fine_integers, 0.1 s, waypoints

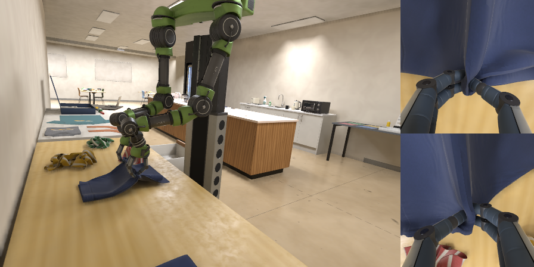R 358 -185 877, 16 -6 -98, 94 -31 17, 1, tips 0 -8 141, 12 9 144, -12 11 145. L 425 16 878, 16 -6 -98, -94 31 -18, 0, tips 0 7 141, 12 -9 144, -12 -9 144. Base. Camera 1012 856 1309, -77 -61 -21, -63 77 7
35762,-18461,87702,24249,17576,1495,72,0,-783,14131,1152,947,14446,-1151,1053,14510,42547,1610,87761,-17786,24585,-2213,0,0,665,14098,1152,-856,14388,-1152,-876,14427,0,0,0

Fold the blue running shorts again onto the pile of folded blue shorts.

35756,-18484,88026,24176,17517,1629,0,0,959,13220,1152,-628,13722,-1151,-653,13662,42553,1597,88143,-17716,24507,-2335,0,0,-990,13204,1151,645,13684,-1152,591,13707,-14,11,0
